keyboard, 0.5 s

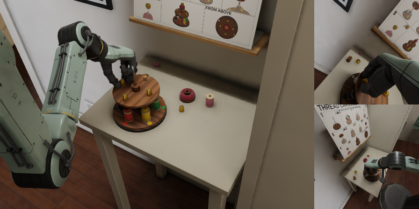R -169 673 808, 5 100 -5, 65 0 76, 23, tips 19 35 149, 31 76 150, 8 77 150, -13 50 74. Camera 800, -5 70 71, 100 8 0

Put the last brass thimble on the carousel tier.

> d5 r34 w4 q4 z4 thumb 1 -2 -1 index 0 3 0 middle 0 1 0 ring 0 -2 2
